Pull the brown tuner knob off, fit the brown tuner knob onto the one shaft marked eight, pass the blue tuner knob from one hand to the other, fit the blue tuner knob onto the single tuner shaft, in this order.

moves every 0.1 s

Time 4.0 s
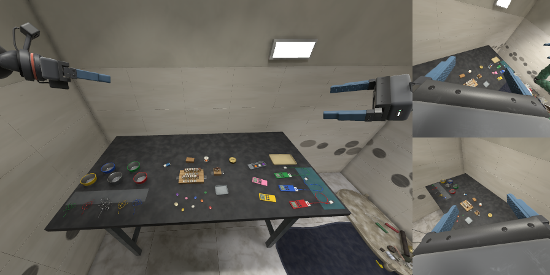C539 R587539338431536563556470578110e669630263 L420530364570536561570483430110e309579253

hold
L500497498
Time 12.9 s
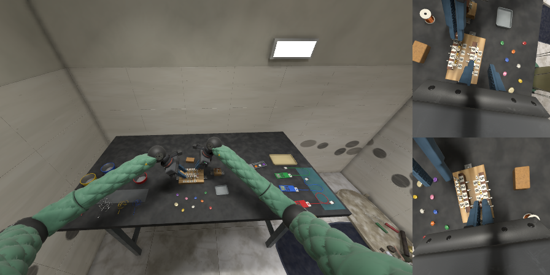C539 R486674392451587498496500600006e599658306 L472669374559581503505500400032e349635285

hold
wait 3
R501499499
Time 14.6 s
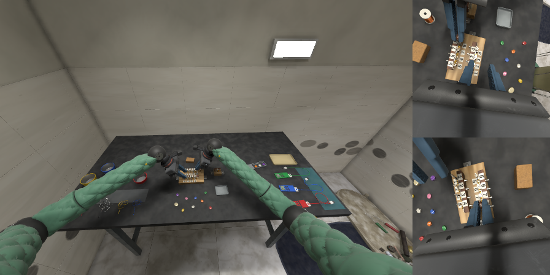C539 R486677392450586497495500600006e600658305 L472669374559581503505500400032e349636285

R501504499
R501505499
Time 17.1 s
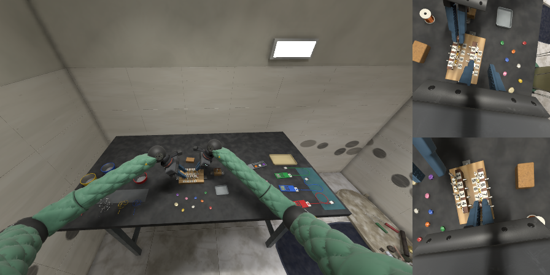C539 R486679392450587497495500600010e600658305 L472669374559581503505500400032e349636285

hold
hold
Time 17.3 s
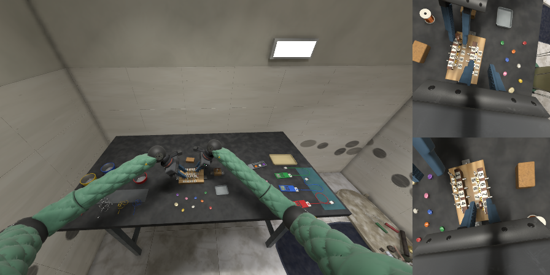C539 R486680392450587497495500600024e600658304 L472669374559581503505500400032e349635285

R501497499 L501498498500501501500
R501494499 L503498496501503502500
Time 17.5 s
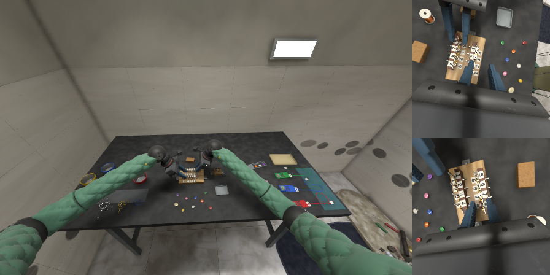C539 R486679392450587497495500600024e600658305 L472669373559581503505500400032e349635285

R501490499 L506498493503505504500
R502480498502498500500e497496506 L508498488506509507500
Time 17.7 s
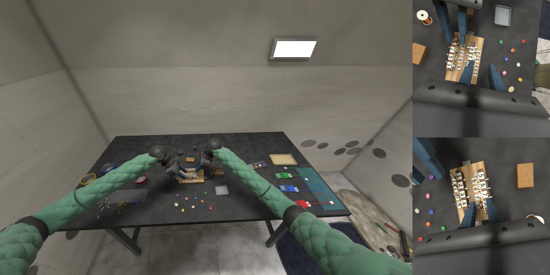C539 R486678392450587497495500600024e600658305 L473669372557582503501502400032e349635286

R503469498504496500500e500493509 L511498484507512509500
R506459494507493499500e506487513 L512497483507514510500
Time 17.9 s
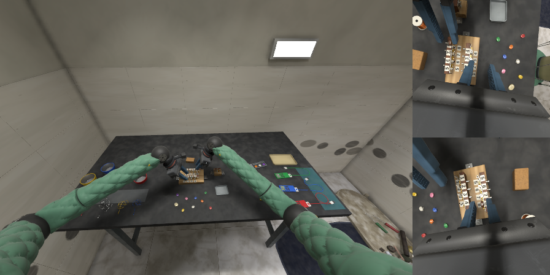C539 R487672392450587499492497600024e601657306 L475668369551586502492508401032e350634288

R510452489510489498500e513483514 L513497482508515510500
R515454481511487498500e520483509 L512498482507515510500
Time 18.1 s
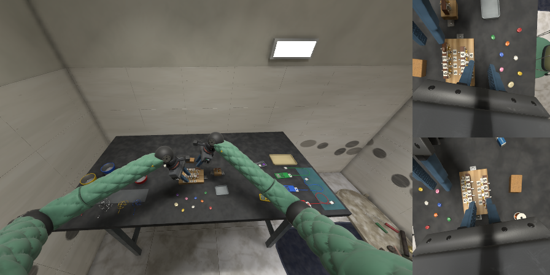C539 R489661390452588501484490598024e604653308 L477668365545589502480513403032e351633291

R521458474511486497500e525485504 L512499482506515511500
R527466467511486497500 L513500482505515511500
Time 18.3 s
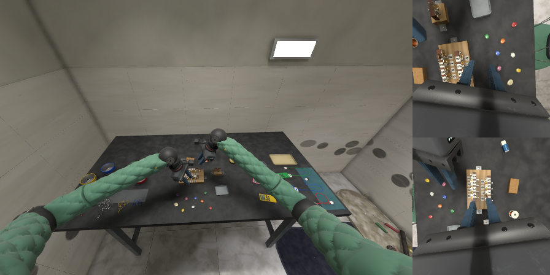C539 R493652384454588504474482595024e611650309 L480668362538592502468515407032e353633294

R531474463510486497500 L512502482505515510500
R533480460510486497500 L511505482504516510500
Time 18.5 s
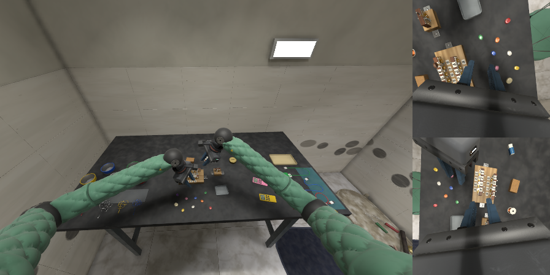C539 R499647376455589507464475590024e619647306 L482669358531595502456516412032e355632298

R533484459510486496500e539490482 L510508484504516510500
R533487459510486496500e538490480 L509512486503516510500
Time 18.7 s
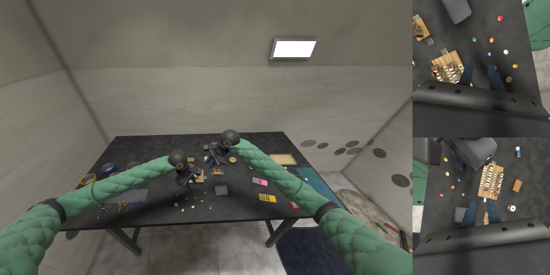C539 R506643368457590510454469583024e628645303 L484671355524597501445515418032e358632301

R531488461509487496500e536488480 L507514488502516510500
R524491471506490497500 L505517490502516510500
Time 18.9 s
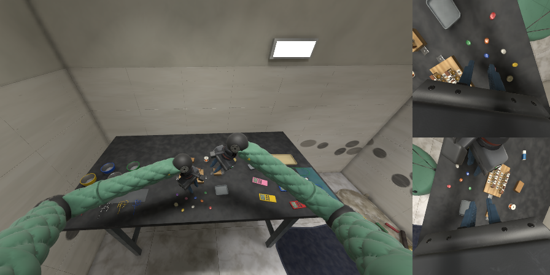C539 R511641361458590512447465577024e636642298 L485673353519598501436513424032e361632304

R515494482504494498500 L503518493502516510500
R507497490502497499500 L501519495501516510500
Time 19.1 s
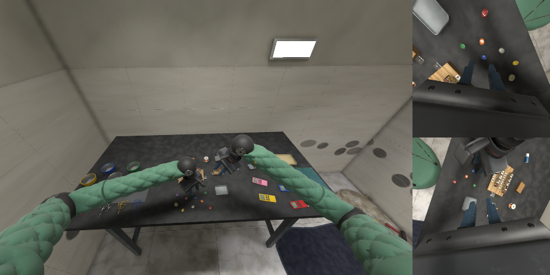C539 R516640356459590513441463572024e640641296 L486679351509600501425507435032e363632307

L499518497500514509500
L499513498500510506500
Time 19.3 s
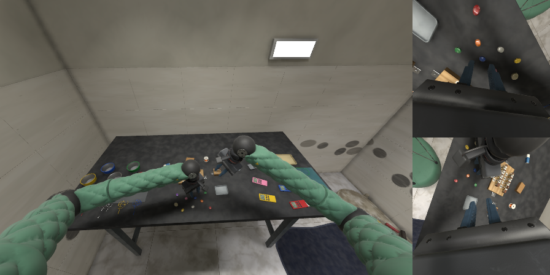C539 R516639355459590513440463571024e641640295 L486683350502600500418502443032e365632310

L499508498500506503500
hold
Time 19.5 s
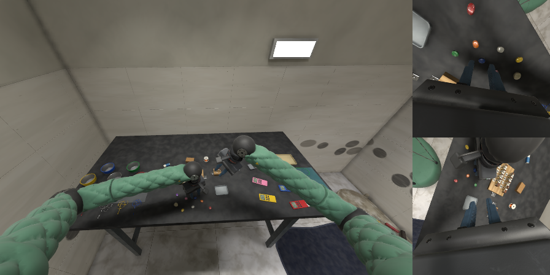C539 R516639355459590513440463571024e641640295 L486685350500600500415500448032e366632310

hold
L500499499
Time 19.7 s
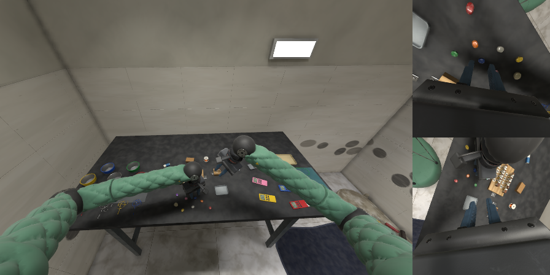C539 R516639354459590513440463571024e641640295 L486685350500600500415500448032e366632310

L500499499
hold
R500499499
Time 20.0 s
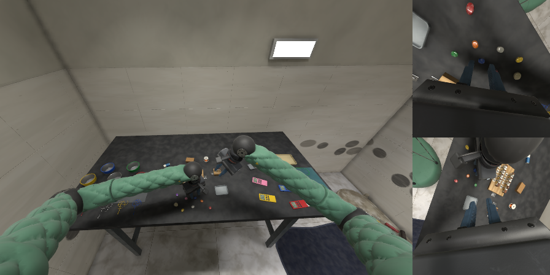C539 R516639355459590513440463571024e641640295 L486685350500600500415500448032e367632310

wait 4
R499499499
L499499499
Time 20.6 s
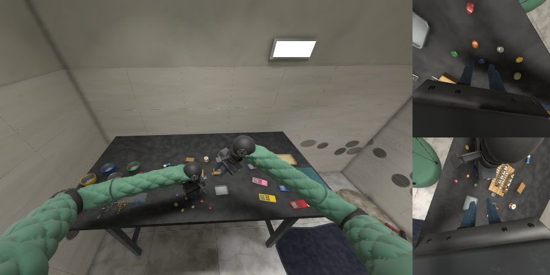C539 R516640355459590513440463571024e641640295 L486685350500600500415500448032e366632310

hold
hold
hold
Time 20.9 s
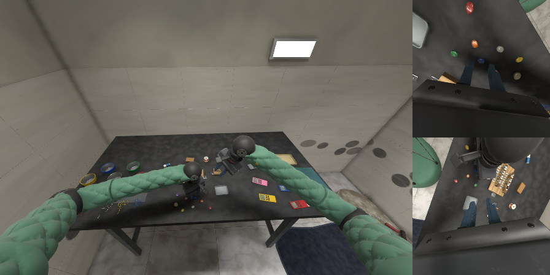C539 R516640355459590513440463571024e641640295 L486685350500600500415500448032e366632310

L499501500
L499504501500501500500
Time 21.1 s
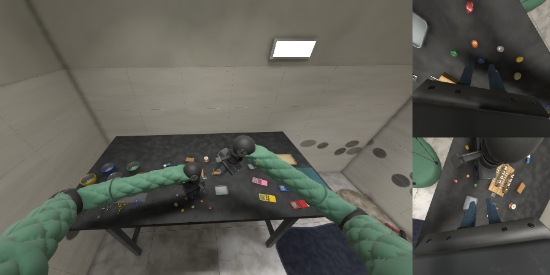C539 R516639355459590513440463571024e641640295 L485686350500600500415500448032e366632310

L498508502500502500500
L498510502500502500497
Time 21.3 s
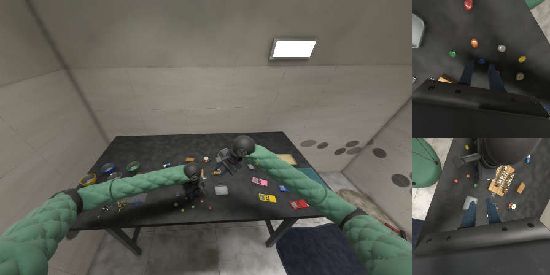C539 R516639355459590513440463571024e641640295 L485688351500600500414500449032e366632310

L498510501
L499508500500501500496
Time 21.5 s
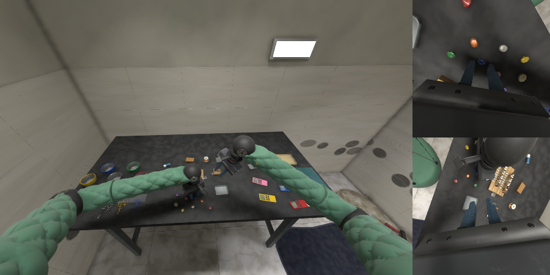C539 R516640355459590513440463571024e641640295 L485691351500600500414500450028e366632310

L500505499
L500503499
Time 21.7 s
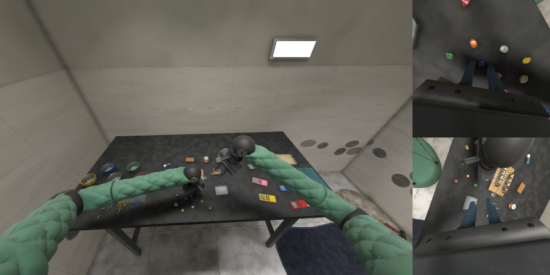C539 R516639355459590513440463571024e641640295 L485692351500600500413499450028e366633310

hold
hold
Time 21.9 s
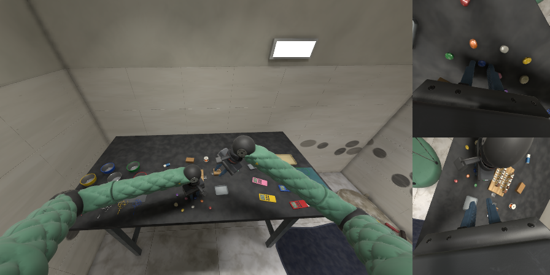C539 R516639355459590513440463571024e641640295 L485692351500600500413499450028e366633309

L500498499501500500495
hold
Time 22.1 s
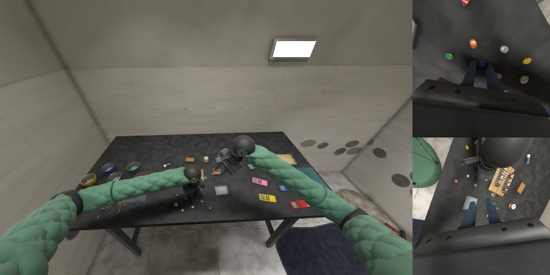C539 R516640355459590513440463571024e641640295 L485692351500600500413500450023e366633309

L500499499500500500495
hold
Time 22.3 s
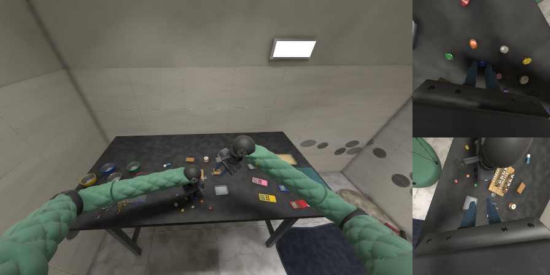C539 R516639355459590513440463571024e641640295 L485692351500600500413500450018e366633309

L500499499500500500495
hold
